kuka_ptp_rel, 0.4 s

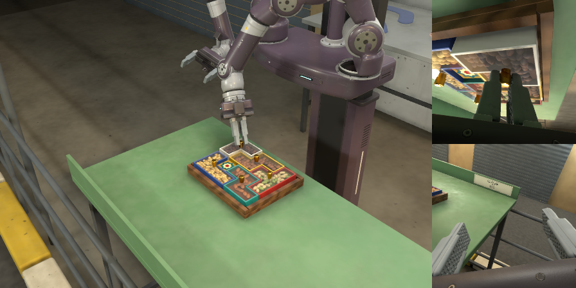R joints 85 47 43 110 -102 -81 135, 290 -329 157, 94 32 -7, 32 -85 41, 94. L joints -46 22 70 58 -45 53 145, 386 34 73, 26 53 -80, -90 44 -1, 14. Torso joints 784. Base. Camera 1138 909 818, -50 -67 -55, -79 62 -3

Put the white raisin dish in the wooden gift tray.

L: PTP_REL {A1 -0.09, A2 1.29, A3 0.03, A4 -0.81, A5 -0.23, A6 -0.33, A7 0.50}
L: GRIP(0.5)
